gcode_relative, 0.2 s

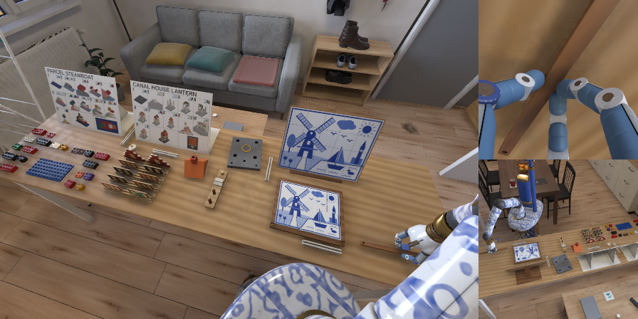R 521 -107 38, -5 -4 -100, 84 54 -6, 10, tips 0 -24 147, 5 4 145, -8 4 147. Base. Head 45 54. Camera -8 203 790, 42 42 -81, 71 -71 0

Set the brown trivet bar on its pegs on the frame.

G91 G1 X-27.2 Y40.2 Z15.5 A0.6 B-0.8 C-0.5 S0.1
